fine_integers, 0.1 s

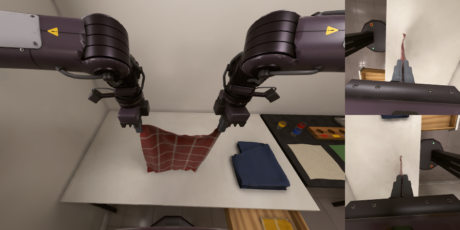R 402 -169 1309, 0 0 -100, -100 0 0, 2. L 401 115 1306, 0 0 -100, 100 0 0, 2. Base. Head 0 46. Camera 137 0 1646, 70 0 -72, 0 -100 0
40208,-16926,130859,-22246,22141,-6,192,40130,11494,130554,-22217,-22182,-20,200,0,0,0,12,7987

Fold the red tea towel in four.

38732,-17167,130004,-22244,22145,21,355,38655,11560,129508,-22215,-22182,30,347,-19,-13,1,12,8005
